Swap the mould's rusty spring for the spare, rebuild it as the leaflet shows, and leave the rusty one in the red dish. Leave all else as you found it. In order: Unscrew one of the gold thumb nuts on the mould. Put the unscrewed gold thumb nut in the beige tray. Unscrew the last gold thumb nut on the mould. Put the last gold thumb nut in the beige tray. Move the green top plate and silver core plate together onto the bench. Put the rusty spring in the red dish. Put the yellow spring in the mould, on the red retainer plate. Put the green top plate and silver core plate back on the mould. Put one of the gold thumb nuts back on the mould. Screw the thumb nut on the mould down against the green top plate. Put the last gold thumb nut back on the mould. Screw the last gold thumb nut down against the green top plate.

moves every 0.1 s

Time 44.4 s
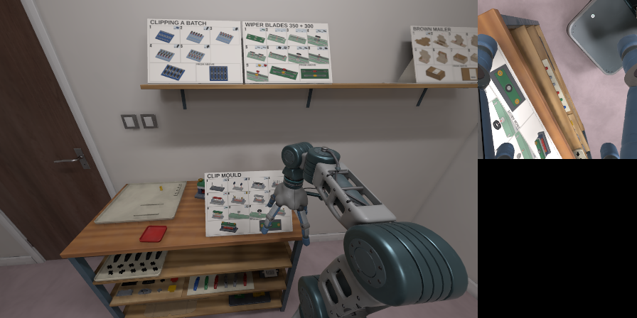C527 R542616352500600500411500455160t500407658i593500658m500593658r407500658e556560282

hold
R500498500
R500492500e500492500
R500485500e499484500
R500478500e501479500
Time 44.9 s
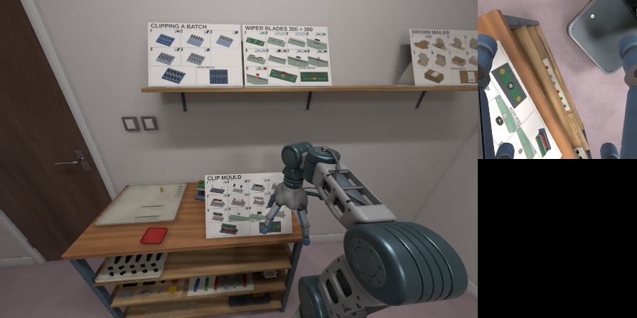C527 R542616352500600500411500455160t500407658i593500658m500593658r407500658e556560282

R500473500e504478500
R500472500e503477500
R500474500e501477500
R500476500e500478500
R500477500e499478500
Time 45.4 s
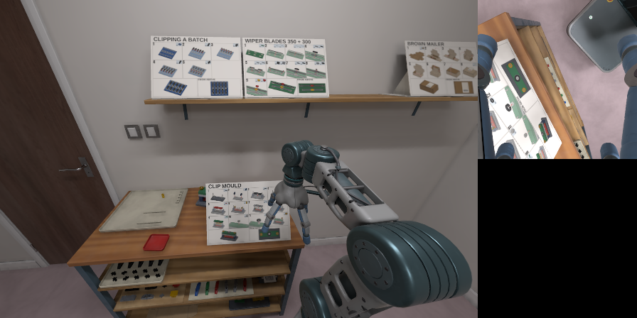C527 R543615352501600500411501455160t500407658i593500658m500593658r407500658e557560282

R499477499e499478501
R499477500e499477501
R500478500e499477501
R501482500e496478501
R500488500e496484500
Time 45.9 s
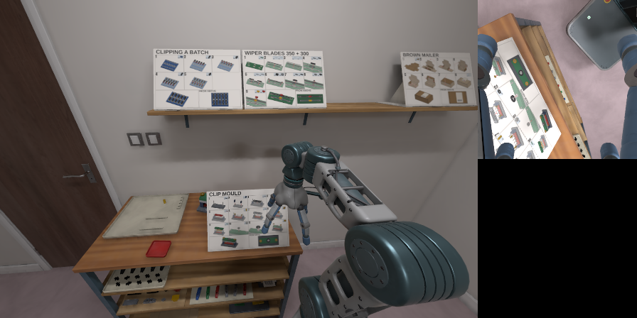C527 R542616352500600500411500455160t500407658i593500658m500593658r407500658e556561282

Re498493500
hold
hold
hold
hold
B500500503
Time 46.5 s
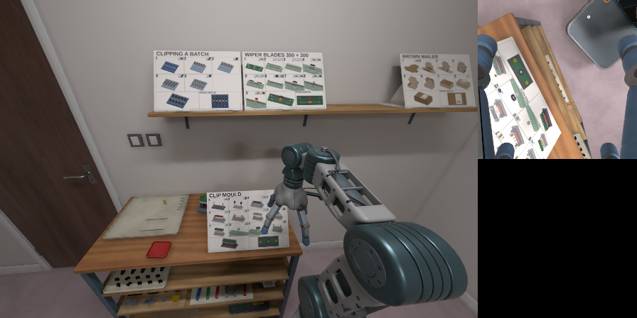C527 R542616352500600500411500455160t500407658i593500658m500593658r407500658e556560282

B500500511
B500500521
B500500531
B500500540
B500500549
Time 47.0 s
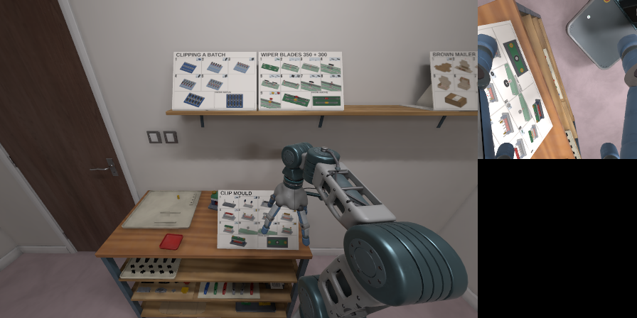C527 R542616352500600500411500455160t500407658i593500658m500593658r407500658e556560282

R499500500 B500500556
B500500562
B500500567
B500500572
B500500576
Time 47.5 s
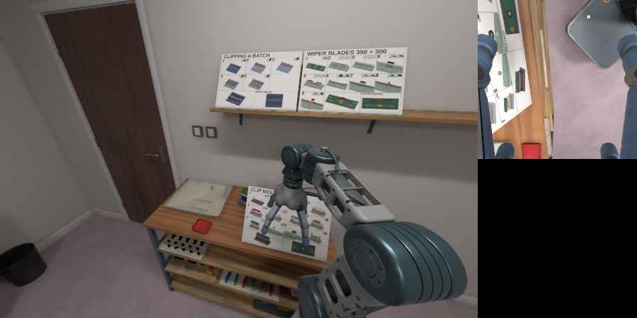C527 R542616352500600500411500455160t500407658i593500658m500593658r407500658e557560282

B500500579
B500500580
B500500580
B500500579
B500500576
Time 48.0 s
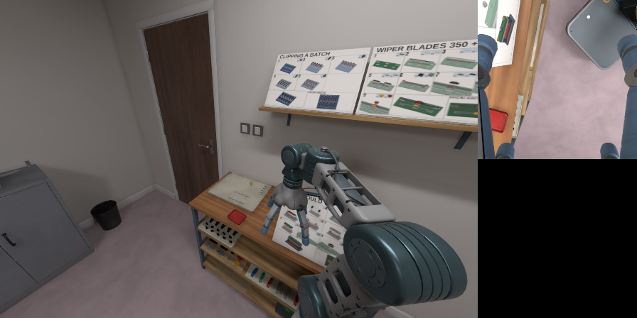C527 R542616352500600500411500455160t500407658i593500658m500593658r407500658e557560282

B500500572
B500500567
B500500561
B500500554
B500500546
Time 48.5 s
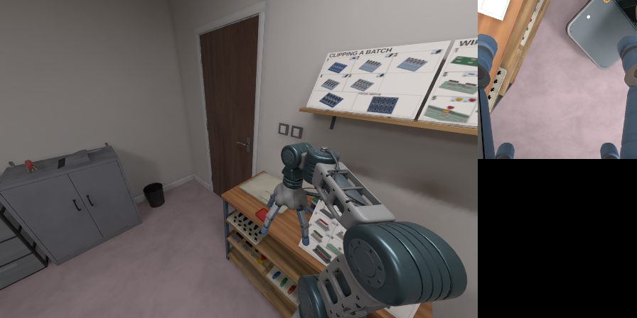C527 R542616352500600500411500455160t500407658i593500658m500593658r407500658e556560282

B500500538
B500500529
B500500519
R501500500 B500500509
B503500503
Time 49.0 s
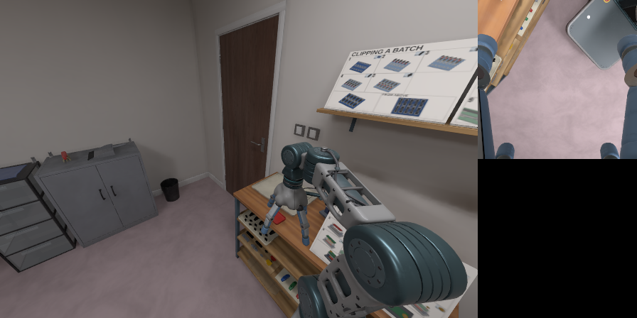C527 R542616352500600500411500455160t500407658i593500658m500593658r407500658e556560282

B511500500
B521500500
B531500501
B541500502
B549500502
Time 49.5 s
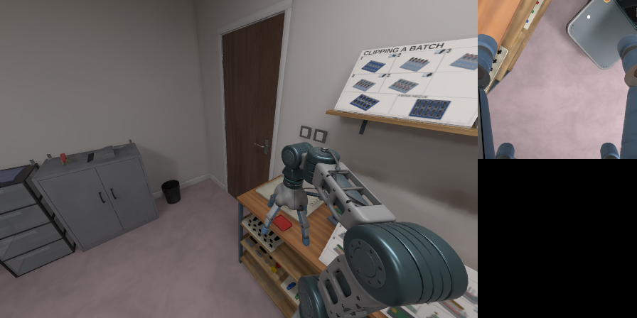C527 R542616352500600500411500455160t500407658i593500658m500593658r407500658e557560280

B555500502
B560500503
R500500500 B564500504
B566500504
B566500503
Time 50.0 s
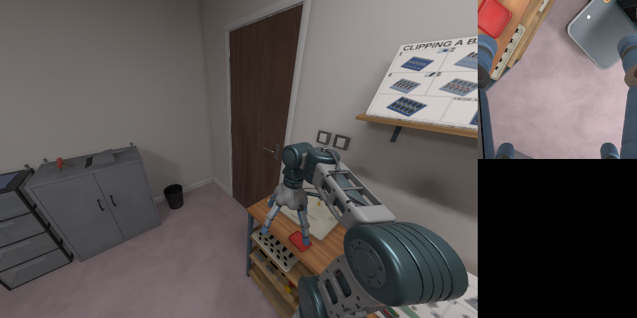C527 R542616352500600500411500455160t500407658i593500658m500593658r407500658e556560282

B564500503
B561500503
B556500503
B548500503
B540500502
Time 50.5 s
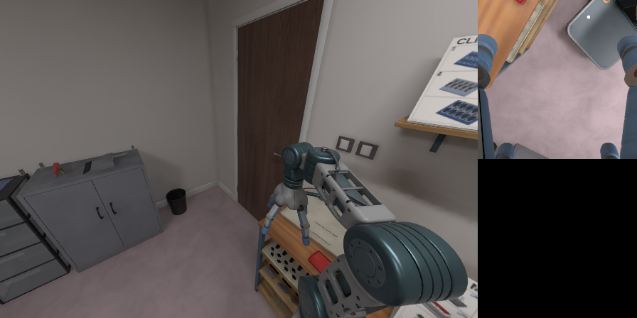C527 R542616352500600500411500455160t500407658i593500658m500593658r407500658e557560280

B531500501
B522500501
B511500501
B503500498
B501500492
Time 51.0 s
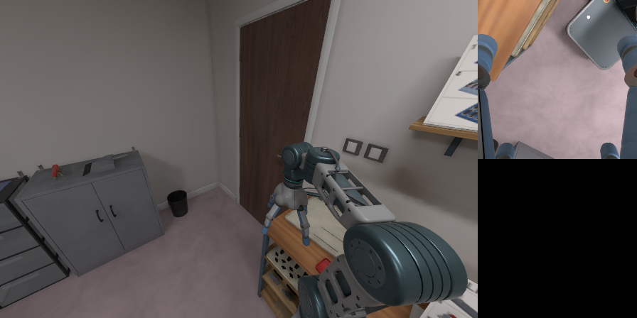C527 R542616352500600500411500455160t500407658i593500658m500593658r407500658e556560282

B502500483
B504500475
B505500469
B506500463
R501500500 B507500456
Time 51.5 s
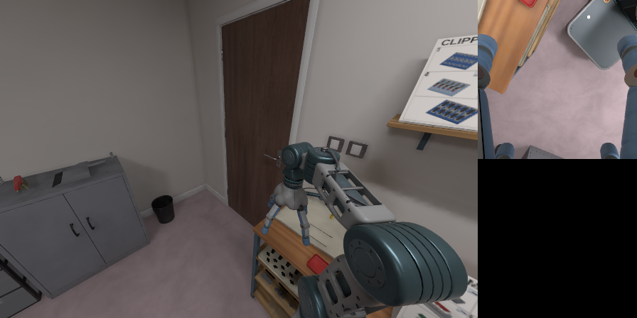C527 R542616352500600500411500455160t500407658i593500658m500593658r407500658e556560283

B509500449
B510500444
B511500439
B511499434
B512499429
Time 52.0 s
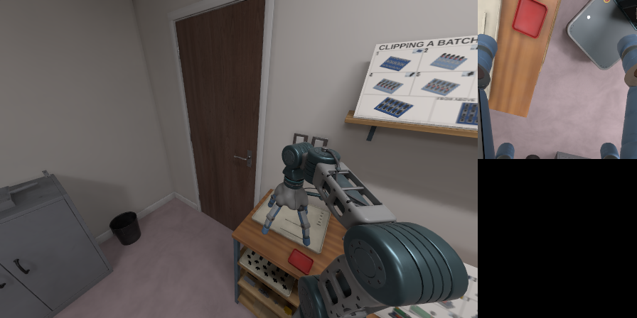C527 R543616352500600500411500455160t500407658i593500658m500593658r407500658e555560282

B513499426
B514499423
B514499421
B514499419
B515499418
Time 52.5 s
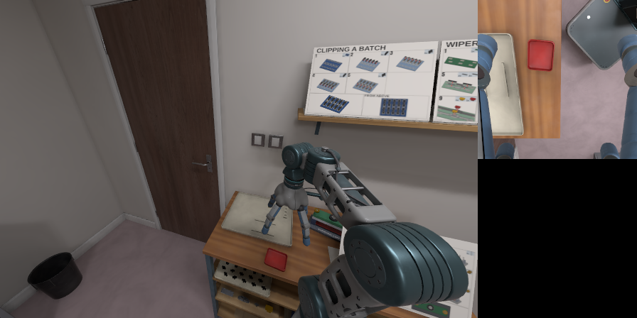C527 R543616352500600500411500455160t500407658i593500658m500593658r407500658e555560282

B515499417
R500500500 B514499417
B514499419
B514499421
B514499423
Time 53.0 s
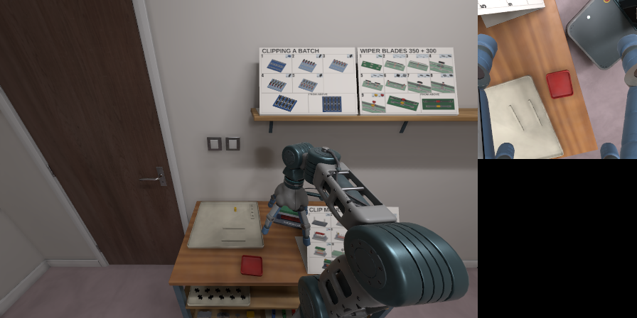C527 R543616352500600500411500455160t500407658i593500658m500593658r407500658e556560282

B513499426
B512499430
B511499435
B511499440
B510499446
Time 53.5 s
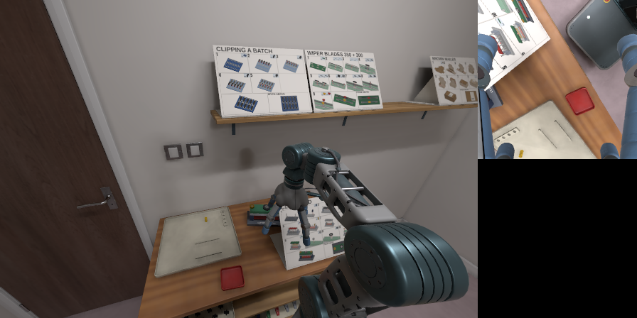C527 R543616352500600500411500455160t500407658i593500658m500593658r407500658e556560282

B509499452
B507499458
B506500464
B505500471
R499500500 B504500478
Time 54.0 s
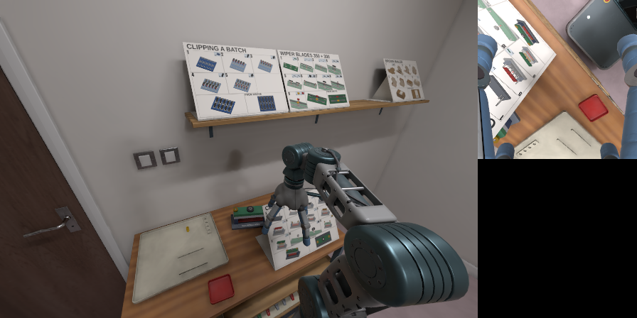C527 R543616352500600500411500455160t500407658i593500658m500593658r407500658e556560282

B503500486
R499499500 B501500494
hold
hold
hold
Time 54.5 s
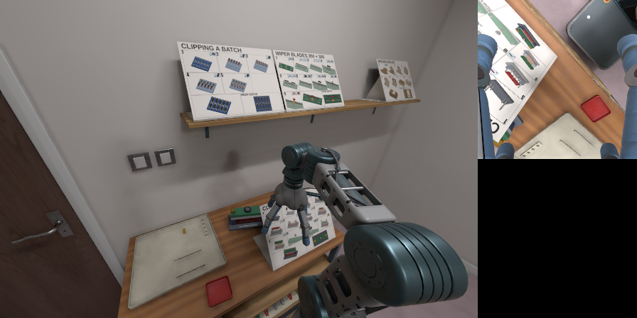C527 R542616352500600500411500455160t500407658i593500658m500593658r407500658e556560282

R502496502500503500500t500502500i498500500m500498500r502500500e512497502
R501493501500506500500t500512500i488500500m500488500r512500500e520495503
R500492499500507500500e514497502
R498493499500506500500t500511499i489500499m500489499r511500499
R498493500500506500500t500511499i490500499m500490499r510500499
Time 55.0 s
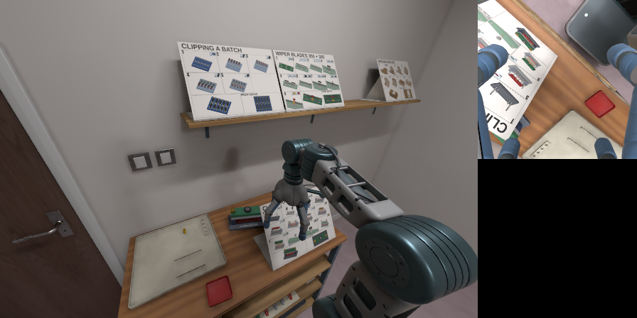C527 R542612352501600500407500464140t500421657i580500658m500580658r420500658e561559284

R500491501500508500500t500512500i489500500m500489500r511500500
R499480506500520500500t500513500i488500500m500488500r512500500
R497467513500534500500t500513500i488500500m500488500r512500500
R496469524500543500500t500512500i488500500m500488500r512500500
R496480533500547500500t500512500i488500500m500488500r512500500
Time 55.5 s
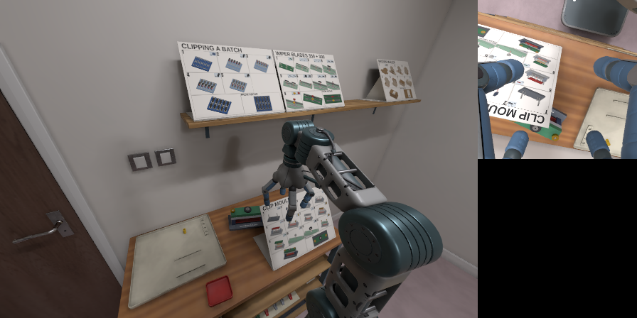C527 R541600359500600500402500518102t500441657i562500658m500562658r438500658e558559291

R495495539500550500500t500512500i488500500m500488500r512500500
R494507541500553499500t500512500i488500500m500488500r512500500
R494514540500554499500t500512500i488500500m500488500r512500500
R495516537500554500500t500512500i488500500m500488500r512500500
R496517535501554500500t500512500i488500500m500488500r512500500e493506530
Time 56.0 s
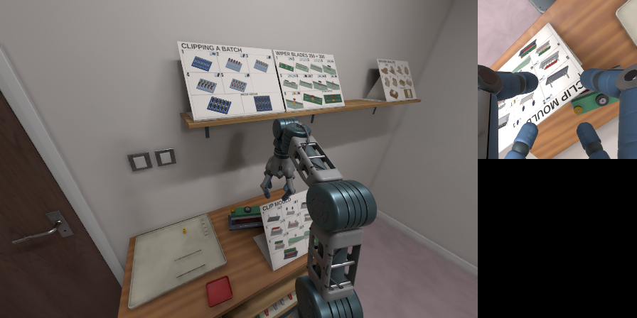C527 R538605380500600499461501592065t500461657i545500658m500545658r455500658e551560311

R496517535501554499500t500511500i488500500m500488500r512500500
R497517534501554499500t500505500i488500500m500488500r512500500
R496517534501554500500t500504500i495500500m500494500r506500500
R496516533501554500500i494500500m500494500r506500500e493510529
R497516533501554500500t500506498i492500497m500492497r508500497e494512530
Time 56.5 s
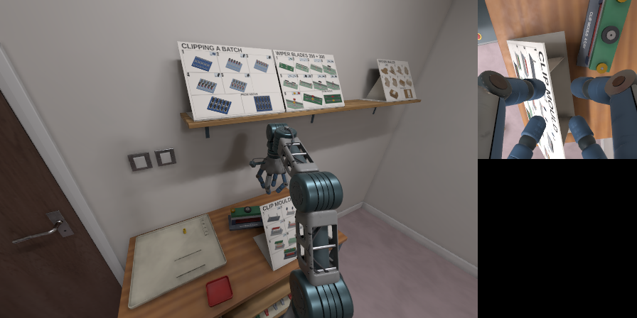C527 R536613398500600499557501582043t500470657i532500658m500532658r468500658e547565327

R498517534501554500500t500501500i497500500m500497500r503500500e492512530
R497517534501554500500e490512531
R497517534501554499500t500498501m500502501r498500501e491514531
R499518534501554499500
R499522533501554500500
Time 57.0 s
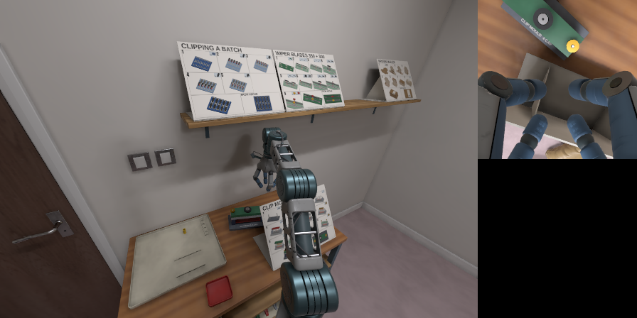C527 R535623416500600499600500496040t500470657i530500658m500530657r470500657e541572344

R498527532501554500500e492518527
R498533528501554499500e495518523
R500539523501554499500e495513516
R500544517501552499500e493507511
R499547511501548499500e494503506
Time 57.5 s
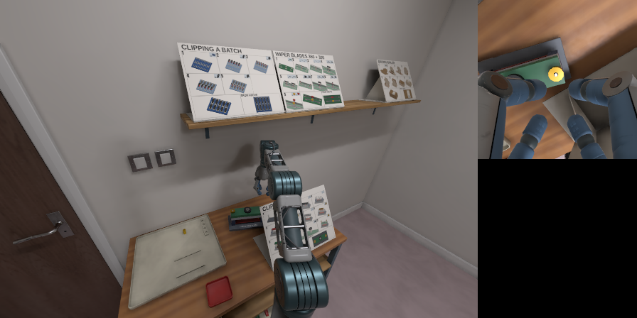C527 R535641428500600499559499420041t500470657i530500658m500530657r470500657e537581357

R499540506501538500500
R500528502501525500500
R501515500501513500500
hold
hold
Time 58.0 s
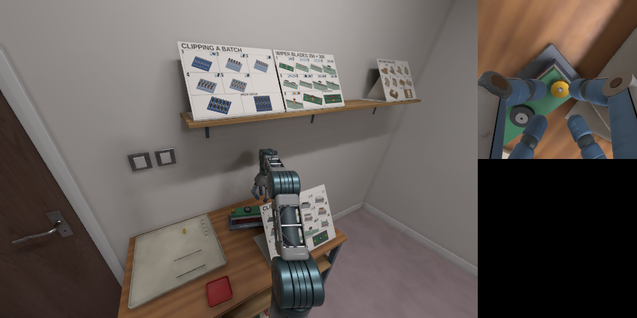C527 R535654430500600500521500402041t500470657i530500658m500530657r470500657e537582358

R500500499500500500500
hold
hold
R500505496
R499512491
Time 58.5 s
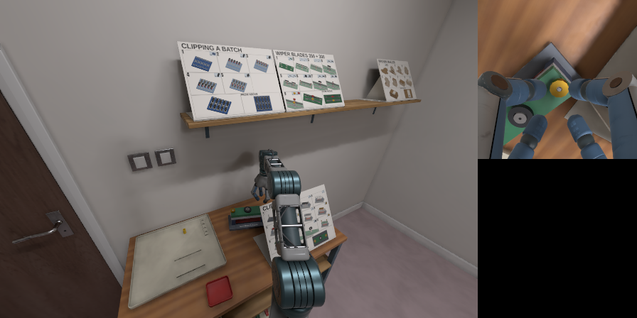C527 R535656428500600500521500402041t500470657i530500658m500530657r470500657e537581357

R499521492
R499529497
R500530500
R500524500
R500515500
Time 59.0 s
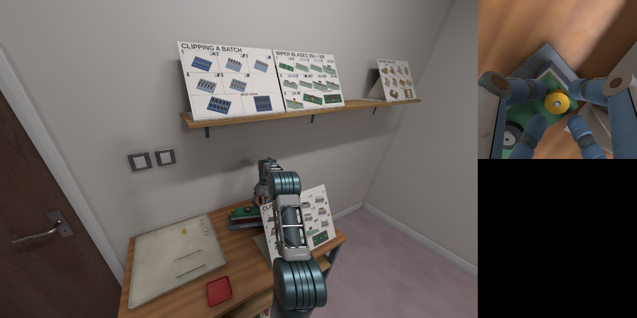C527 R534669427500600499521499402041t500470657i530500658m500530657r470500657e537583358

R500511500
R500506500
R500502500
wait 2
R500500500
R500499500i499500500
Rt500504499i494500498m500494498r505500499
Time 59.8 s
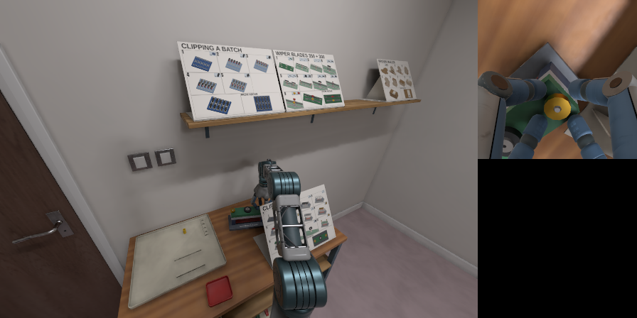C527 R534671427500600500521500402041t500470657i530500658m500530657r470500657e537583358

Rt500508497i488500495m500488496r511500496
Rt500512495i482500492m500482492r518500492
Rt500499500i500500501m500500501r500500501
Rt500501500i496500499m500497499r504500499
Rt500505498i489500495m500490495r511500495
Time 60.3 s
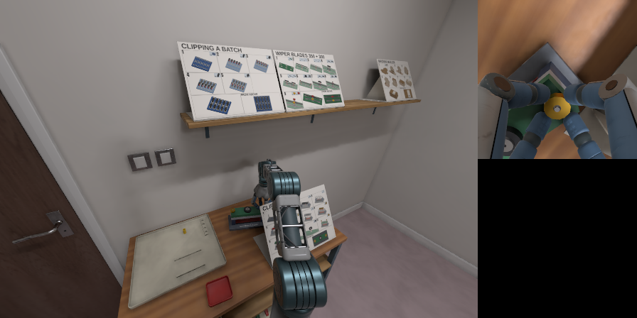C527 R534671427500600500521500402027t500476655i523500655m500523655r477500656e537583359

Rt500508497i486500494m500487494r514500494
Ri488500494r512500494
hold
hold
hold
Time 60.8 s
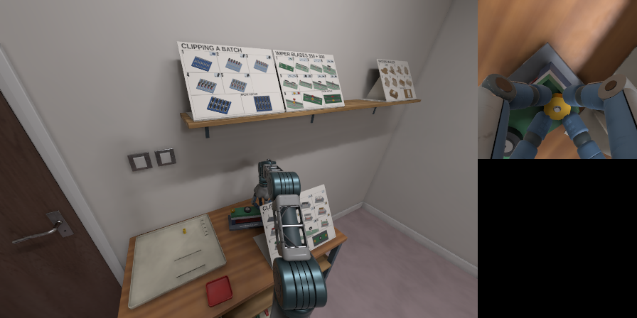C527 R534671427500600500521500402025t500478655i521500655m500522655r478500655e537583358

R500499500500476500500
R500499500500451500500
R500499500500441501500e507505498
R500499500500441501500
R500499500500441500500
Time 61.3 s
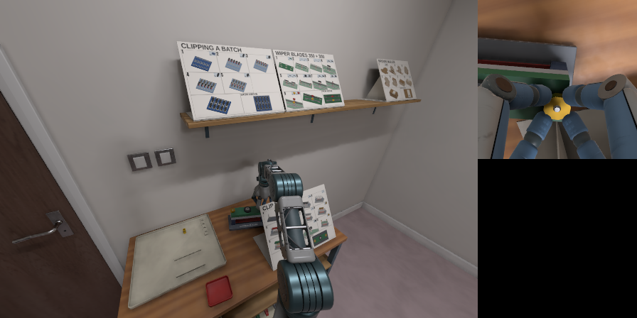C527 R534670427500600500590500456024t500478655i521500655m500521655r478500655e539585358

R500499500500441500500
R500499500500441500500
R500499500500441500500e505506499
R500499500500441500500
R500499500500441501500
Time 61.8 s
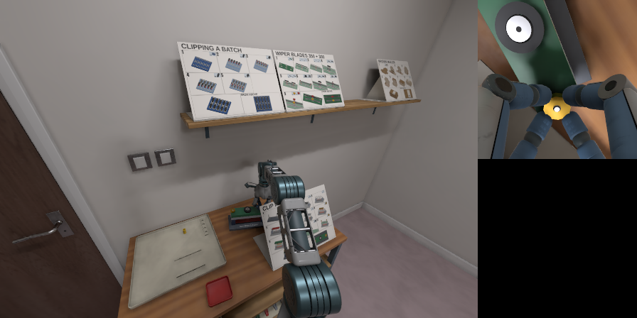C527 R534671427500600500580500560024t500478655i521500655m500521655r478500655e540587357

R500500500500441500500
R500499500500441500500
R500499500500441500500
R500499500500441500500e504506498
R500499500500441500500
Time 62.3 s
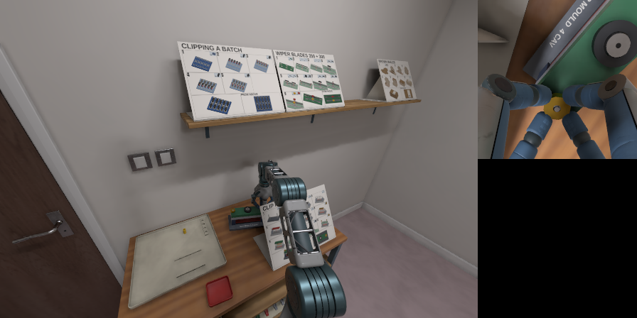C527 R534671427500600500484500599024t500478655i521500655m500521655r478500655e542588357

R500499500500445500500t500504498i491500496m500492496r509500496
R500499500500467500500t500501500i497500499m500497499r503500499
R501499500500495500500t500499500i501500500m500501500r499500500
R501500500500523500500t500497500i503500500m500503500r497500500
R500500500500543500500t500495500i504500500m500505500r495500500
